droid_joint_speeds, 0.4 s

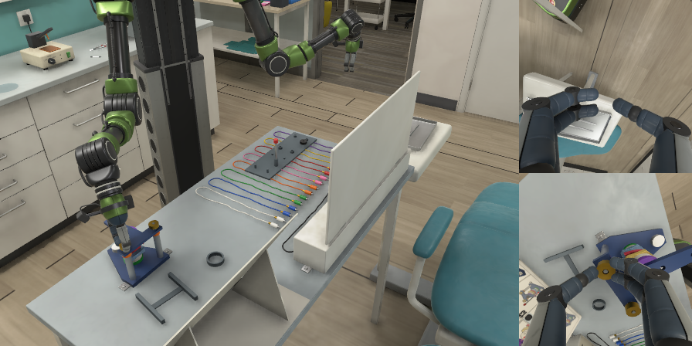R joints 28 23 81 17 -68 155, 613 -471 137, -1 1 -100, -100 7 1, 16, tips 0 -18 144, 12 14 145, -12 14 146. L joints 74 13 102 -30 -89 -134, 163 709 181, 0 0 -100, -60 80 0, 17, tips 0 18 130, 12 -17 131, -12 -16 130. Torso joints 756. Base. Camera 1532 -634 909, -71 44 -55, 55 84 -3

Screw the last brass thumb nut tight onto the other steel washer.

[0.11, 0.09, -0.15, 0.62, -0.27, -1.02, 0.82, 0.000, -0.064, 0.023, 0.000, 0.045, 0.016, 0.000, 0.053, 0.019, -0.01, 0.00, 0.00, 0.00, 0.00, 0.00, 0.86, 0.000, 0.000, 0.000, 0.000, 0.000, 0.000, 0.000, 0.000, 0.000, 0.000, 0.000, 0.000, -0.002]
